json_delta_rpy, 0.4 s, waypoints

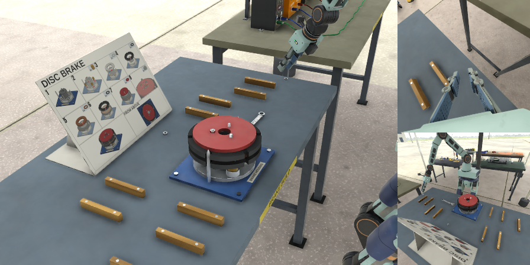R 541 -345 74, 49 -25 -83, -48 -88 -1, 26. Base. Camera 102 1173 758, 40 -74 -53, -89 -46 -3

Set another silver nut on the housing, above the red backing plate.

{"arm": {"position": {"x": 6.3, "y": -30.1, "z": -32.7}, "rotation": {"roll": -1.1, "pitch": -1.2, "yaw": 0.7}, "grip": 0.18}, "base": {"forward": 0.0, "left": -0.1, "turn_left": 0.0}}
